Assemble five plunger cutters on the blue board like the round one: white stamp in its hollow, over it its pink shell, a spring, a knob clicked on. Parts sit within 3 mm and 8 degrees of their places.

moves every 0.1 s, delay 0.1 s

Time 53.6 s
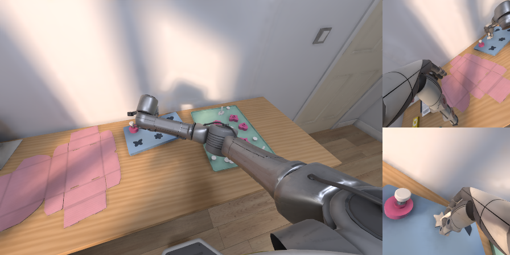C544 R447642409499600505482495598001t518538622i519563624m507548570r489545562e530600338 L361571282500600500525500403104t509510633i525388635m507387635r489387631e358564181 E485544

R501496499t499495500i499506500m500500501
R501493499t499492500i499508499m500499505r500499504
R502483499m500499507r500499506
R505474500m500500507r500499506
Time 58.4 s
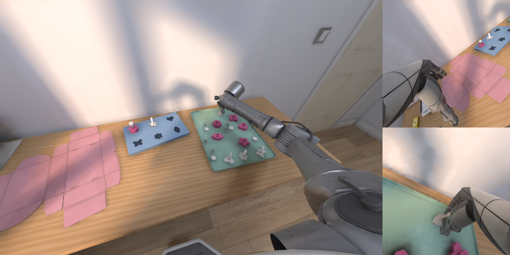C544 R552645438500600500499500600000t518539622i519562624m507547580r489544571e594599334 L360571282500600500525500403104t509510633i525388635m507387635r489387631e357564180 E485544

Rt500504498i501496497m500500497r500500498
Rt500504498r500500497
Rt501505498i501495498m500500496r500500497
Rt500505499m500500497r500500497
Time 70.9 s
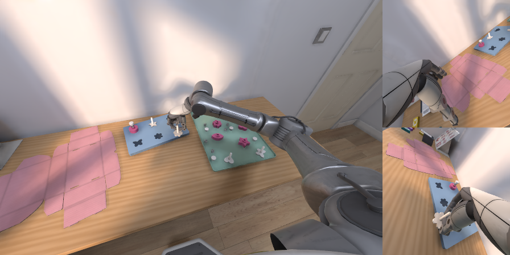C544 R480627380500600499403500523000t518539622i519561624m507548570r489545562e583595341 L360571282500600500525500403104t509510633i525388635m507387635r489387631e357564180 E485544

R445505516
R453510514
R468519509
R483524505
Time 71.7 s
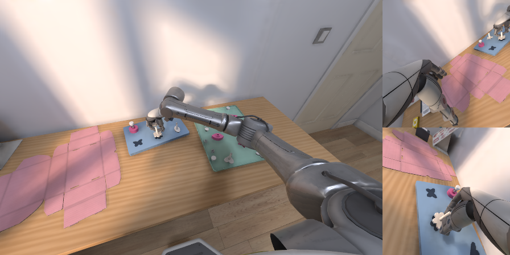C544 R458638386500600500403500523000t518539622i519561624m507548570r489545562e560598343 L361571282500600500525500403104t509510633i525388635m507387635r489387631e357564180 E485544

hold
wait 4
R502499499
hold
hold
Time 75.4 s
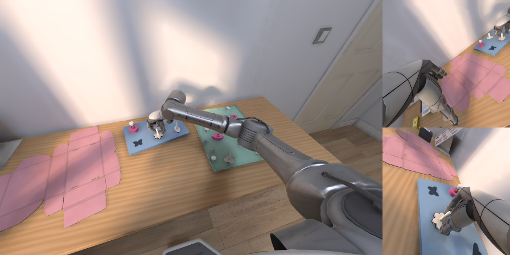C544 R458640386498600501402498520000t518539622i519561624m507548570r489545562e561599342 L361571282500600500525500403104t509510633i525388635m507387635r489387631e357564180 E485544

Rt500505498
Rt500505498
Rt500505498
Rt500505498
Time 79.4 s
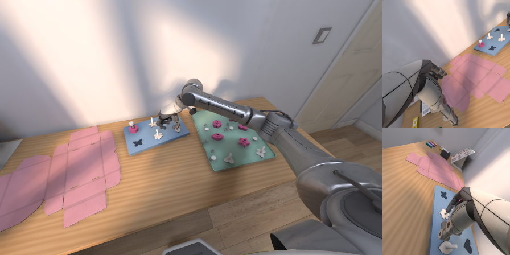C544 R485626375496600502402497480014t516529622i518573623m507547580r490543571e584591342 L360571282500600500525500403104t509510633i525388635m507387635r489387631e357564180 E485544

R565500474499475498500
R565500474499475498500
R565500474499476498500
R565500474499476498500
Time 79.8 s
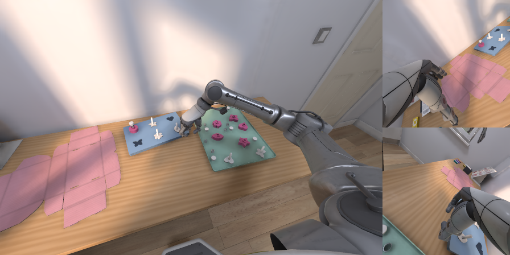C544 R508626366497600502413499451014t516529622i518573623m507547580r490543571e603587335 L360571282500600500525500403104t509510633i525388635m507387635r489387631e357564180 E485544

R565500474499475498500
R564501474498475498500
R560504475498477498500
R554507478499480498500
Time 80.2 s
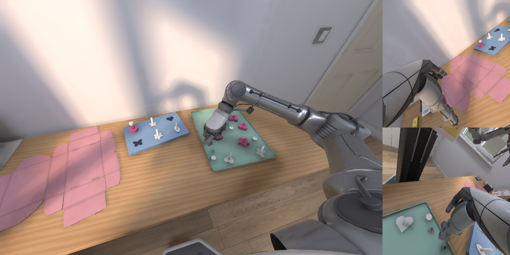C544 R534627356499600501434500425014t516529622i518573623m507547580r490543571e618582326 L360571282500600500525500403104t509510633i525388635m507387635r489387631e357564181 E485544

R543513483499483499500
R531517488499486499500
R517518493499491499500
R507515496
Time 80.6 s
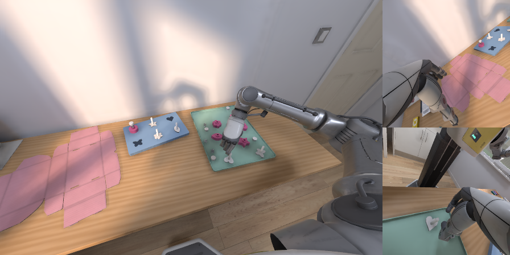C544 R547634350499600500450500413014t516529622i518573623m507547580r490543571e624581321 L360571282500600500525500403104t509510633i525388635m507387635r489387631e357564181 E485544

R502509498
R501502499500500499500
hold
L501499499
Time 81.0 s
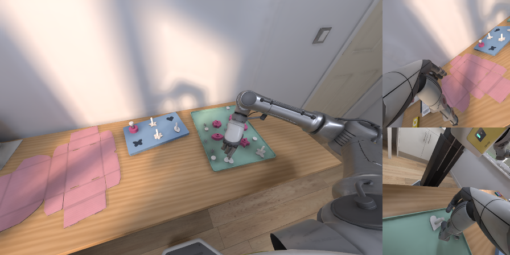C544 R547635350500600500451500413014t516529622i518573623m507547580r490543571e624582321 L360571282500600500525500403104t509510633i525388635m507387635r489387631e357564181 E485544

hold
hold
hold
hold
R500500499
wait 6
R501508500t500503500i500497500
R501517500t500504500i500495500
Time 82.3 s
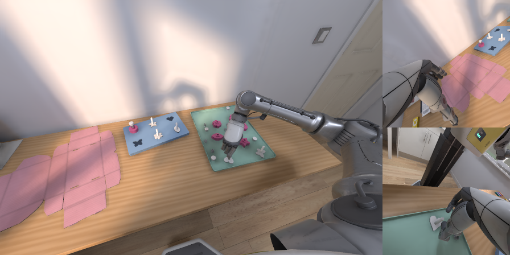C544 R547637350500600500451500413013t516530622i518572623m507547580r490543571e624583321 L360571282500600500525500403104t509510633i525388635m507387635r489387631e357564181 E485544

R501520500t501504500
R501517500t501504500i501495500
R501512499t501504500i501495500
R501507499t501504500i501495500
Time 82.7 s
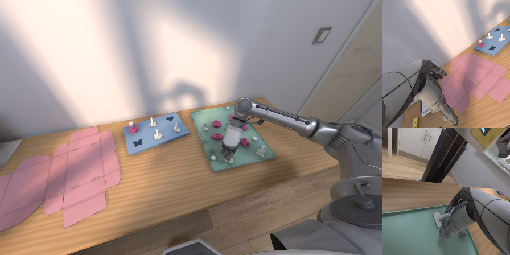C544 R548644350500600500451500413005t517535622i519566624m507547580r490543571e623587320 L360571282500600500525500403104t509510633i525388635m507387635r489387631e357564181 E485544

Rt500504500i500495500
Rt500504500i500495500
Rt500504500i500495500
Rt500501500i500498499
Rt500503498i501496497m500500498r500500498
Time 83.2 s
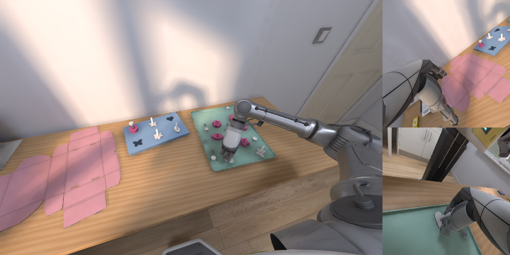C544 R548645350500600500451500413000t518539622i519561625m507547580r490543571e623587320 L360571282500600500525500403104t509510633i525388635m507387635r489387631e357564181 E485544

Rt500504498m500500496r500500497
Rt500505499i501495498r500500497
Rt500505499m500500497r500500497
R500498499500501500500t500505499m500500497r500500497
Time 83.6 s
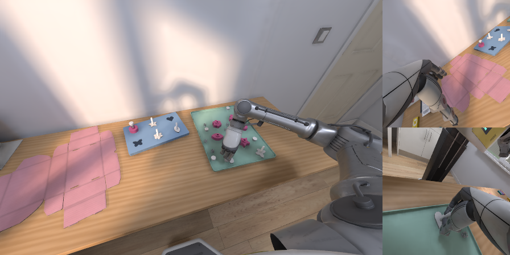C544 R548645350500600500451500413000t518539622i519561624m507547576r490543568e623587320 L360571282500600500525500403104t509510633i525388635m507387635r489387631e357564181 E485544

R500489500500504500500t500505499m500500497r500500497
R499478501500508500500m500500497r500500497e506486501
R496468504500515500500m500500497r500501497
R490464509500521501500
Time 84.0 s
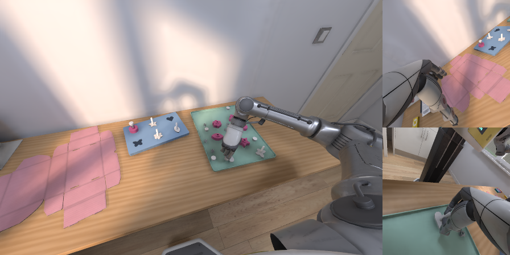C544 R547639351500600500443500418000t518539622i519561624m507547572r490544564e625582319 L360571282500600500525500403104t509510633i525388635m507387635r489387631e357564181 E485544

R480466518500526501500t500504498m500501498r500501499
R471472526500528501500t500504498r499502499
R464481533500530501500
R461490536500531500500
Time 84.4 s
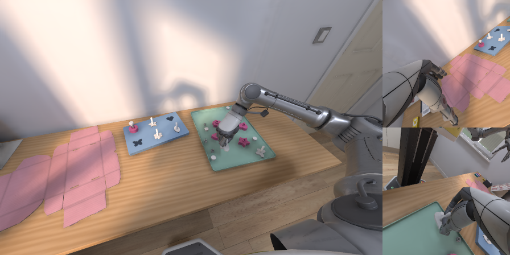C544 R537626360500600500417500444000t518539622i519561624m507548570r489546562e622579323 L360571282500600500525500403104t509510633i525388635m507387635r489387631e357564181 E485544

R460496537500531500500
R459498537501531501500
R459500537502531501500
R459500537502531501500
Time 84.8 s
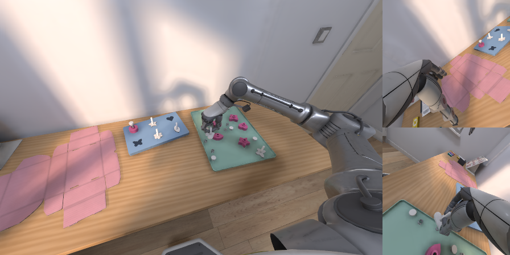C544 R521624375500600498401500486000t518539622i519561624m507548570r489546562e612583331 L360571282500600500525500403104t509510633i525388635m507387635r489387631e357564181 E485544

R459500537501532501500
R459500537501532500500
R459500537502531500500
R459500537502531500500
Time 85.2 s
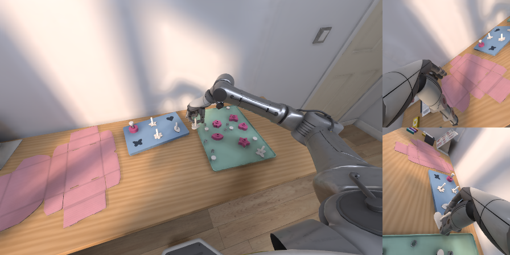C544 R504624391500600498405501531000t518539622i519561624m507548570r489546562e597588338 L360571282500600500525500403104t509510633i525388635m507387635r489387631e357564181 E485544

R459500537502531500500
R459501537502532500500
R459503537502532500500
R460506535502531499500
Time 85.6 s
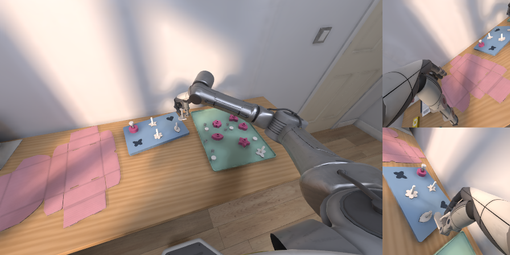C544 R487624407499600498428501569000t518539622i519561624m507548570r489546562e575591344 L360571282500600500525500403104t509510633i525388635m507387635r489387631e357564181 E485544

R465512531502528499500
R471518525502525499500
R482522517502521500500
R491524509502517499500
